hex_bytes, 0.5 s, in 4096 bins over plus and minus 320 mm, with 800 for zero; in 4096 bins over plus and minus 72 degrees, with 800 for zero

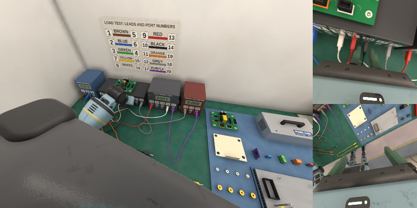R 340 123 117, 0 100 0, 89 0 -46, 110. L -172 567 529, 10 86 50, 98 1 -21, 24. Base. Head 28 47. Camera 616, 0 73 68, 100 0 0

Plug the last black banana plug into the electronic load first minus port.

8008008008008008000007DC83A6ED7A281B8A9C897FE800801800800
